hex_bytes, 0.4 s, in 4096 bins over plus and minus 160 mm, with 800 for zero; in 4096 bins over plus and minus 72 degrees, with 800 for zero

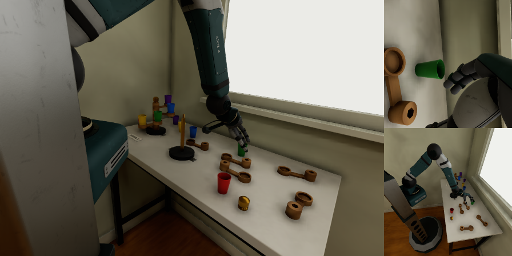R 223 277 646, 57 82 -11, 26 -5 97, 62, tips 15 8 125, 21 85 126, 4 85 125. Base. Camera 367, 2 33 94, 100 -6 0

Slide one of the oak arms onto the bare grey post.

8997BD9357FA79479D5A5800800800800800800800800800800800800
